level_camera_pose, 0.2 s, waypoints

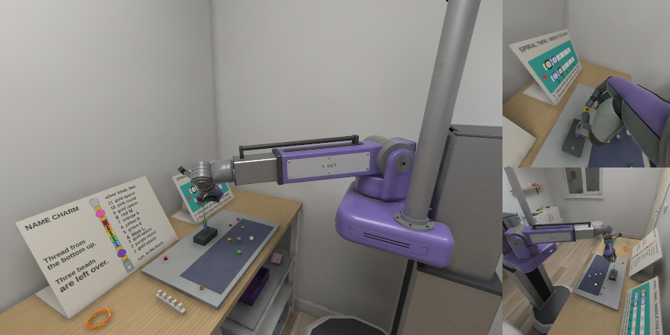R -190 416 851, -38 90 22, 49 0 87, 0, tips 18 35 104, 19 59 104, 6 34 81, -8 30 72, -17 31 65. Camera 1398, 0 30 95, 100 0 0
R453604463462590522549500587000t500500500i500500500m500500500r500500500l500500500

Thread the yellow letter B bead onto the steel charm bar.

R452605463461589522550500587000t500501499i500498499r500500499l501500500
